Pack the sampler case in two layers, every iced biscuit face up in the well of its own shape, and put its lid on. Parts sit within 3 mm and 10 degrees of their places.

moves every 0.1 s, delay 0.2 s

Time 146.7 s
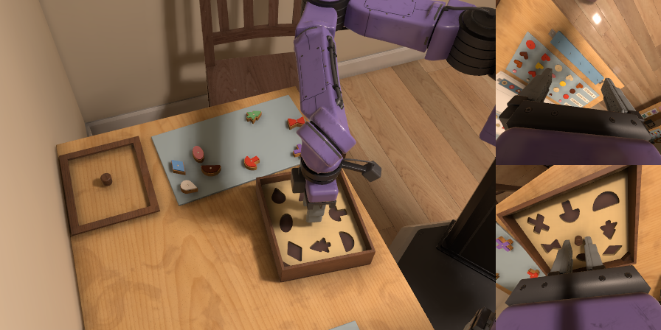C553 R529708382500600500508500400026e537651466 L579669298500600500581500441094e657609328

R454496530
R451499532500502500500
R450500533
R449501533500502501500
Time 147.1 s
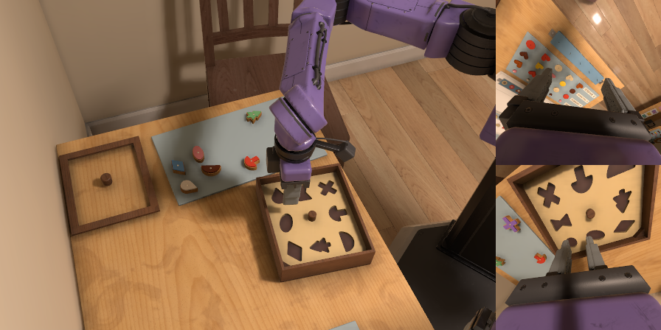C553 R517703390500600500506500400030e539651471 L579669298500600500581500441094e657609328

R449505534500502501500
R449510533500502501500
R453517531501502501500
R459521526501502501500
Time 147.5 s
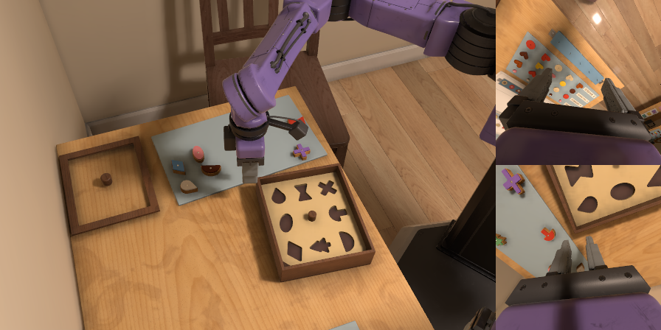C553 R498704403500600500504499400030e541651475 L579669298500600500581500441094e657609328

R470522519
R481519512500501501500
R491512506
hold
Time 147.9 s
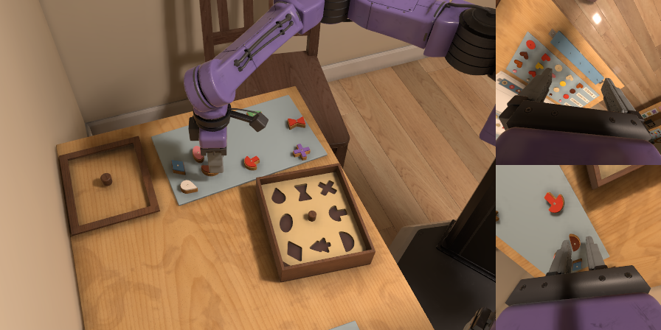C553 R482711413500600500502500400030e540652473 L579669298500600500581500441094e657609328

hold
hold
hold
R500507499
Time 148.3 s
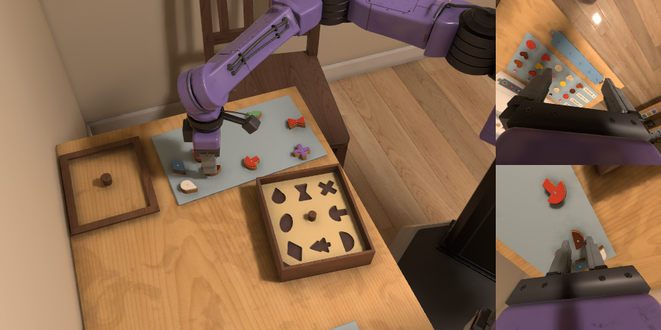C553 R480714415500600500501500400030e540652472 L579669298500600500581500441094e657609328

R500513500
R500514500
R500510500
R501506500
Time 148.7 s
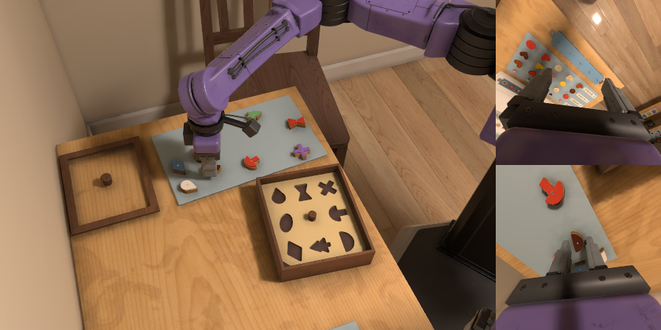C553 R480717414500600500501500400030e540652472 L579669298500600500581500441094e657609328

hold
hold
R500499500500500500486
hold
